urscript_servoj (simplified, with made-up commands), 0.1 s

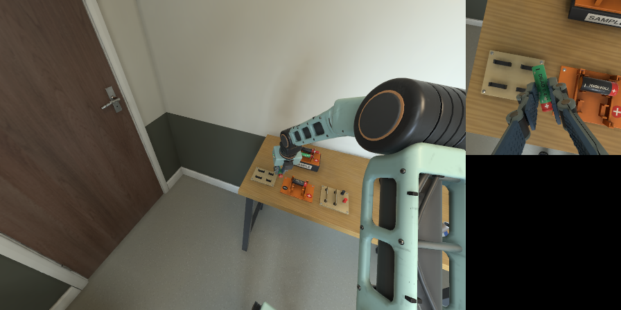R joints -20 42 14 95 -29 26 19, 586 299 94, 34 13 -93, 54 -84 8, 18. Torso joints 336. Base. Camera -9 179 700, 63 39 -67, 53 -85 0
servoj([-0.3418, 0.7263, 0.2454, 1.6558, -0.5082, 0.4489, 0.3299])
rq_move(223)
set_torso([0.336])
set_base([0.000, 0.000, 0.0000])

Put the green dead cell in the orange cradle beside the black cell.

servoj([-0.2354, 0.7215, 0.3255, 1.6941, -0.5302, 0.4193, 0.1319])
rq_move(233)
